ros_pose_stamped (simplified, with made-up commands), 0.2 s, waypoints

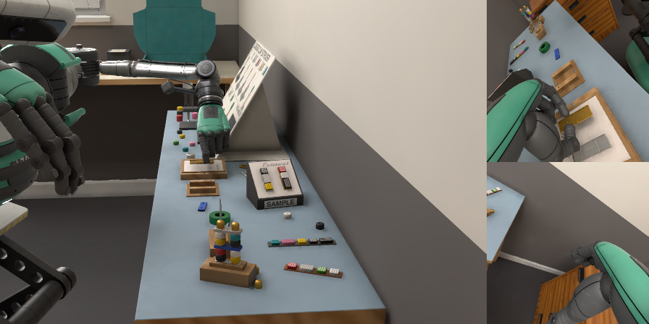R 374 -357 1055, 0 0 -100, 100 0 0, 96, tips 15 -12 123, 21 106 124, 4 106 125, -13 107 122, -28 104 102. L 380 421 829, 1 -1 -100, -28 96 -1, 5, tips 18 -32 107, 18 -60 109, 7 -45 63, -10 -42 56, -22 -41 51. Base. Camera 706 -895 1249, -17 94 -30, 98 18 0
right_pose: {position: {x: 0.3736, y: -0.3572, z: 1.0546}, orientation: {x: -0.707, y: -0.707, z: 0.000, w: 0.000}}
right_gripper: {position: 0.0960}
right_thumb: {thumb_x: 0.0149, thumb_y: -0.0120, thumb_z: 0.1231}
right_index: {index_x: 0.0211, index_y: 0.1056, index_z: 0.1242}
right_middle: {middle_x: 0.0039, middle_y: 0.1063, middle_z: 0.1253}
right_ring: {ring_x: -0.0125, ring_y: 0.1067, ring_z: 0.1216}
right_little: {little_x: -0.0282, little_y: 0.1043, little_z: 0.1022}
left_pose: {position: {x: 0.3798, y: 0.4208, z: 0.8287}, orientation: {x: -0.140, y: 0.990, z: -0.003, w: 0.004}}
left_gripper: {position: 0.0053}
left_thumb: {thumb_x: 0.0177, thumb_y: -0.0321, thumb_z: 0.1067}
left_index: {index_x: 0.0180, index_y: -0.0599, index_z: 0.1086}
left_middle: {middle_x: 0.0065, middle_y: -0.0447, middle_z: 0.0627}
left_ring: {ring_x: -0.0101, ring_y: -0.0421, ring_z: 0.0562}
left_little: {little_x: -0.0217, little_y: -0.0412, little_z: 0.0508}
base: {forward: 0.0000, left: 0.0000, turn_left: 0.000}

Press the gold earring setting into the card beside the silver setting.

right_pose: {position: {x: 0.3735, y: -0.3573, z: 1.0548}, orientation: {x: -0.707, y: -0.707, z: 0.000, w: 0.000}}
left_pose: {position: {x: 0.3795, y: 0.4220, z: 0.8281}, orientation: {x: -0.139, y: 0.990, z: -0.001, w: 0.004}}
left_gripper: {position: 0.0000}
left_thumb: {thumb_x: 0.0179, thumb_y: -0.0389, thumb_z: 0.1031}
left_index: {index_x: 0.0192, index_y: -0.0522, index_z: 0.1047}
left_middle: {middle_x: 0.0066, middle_y: -0.0448, middle_z: 0.0626}
left_ring: {ring_x: -0.0101, ring_y: -0.0424, ring_z: 0.0559}
left_little: {little_x: -0.0214, little_y: -0.0413, little_z: 0.0506}
base: {forward: 0.0000, left: -0.0001, turn_left: 0.000}
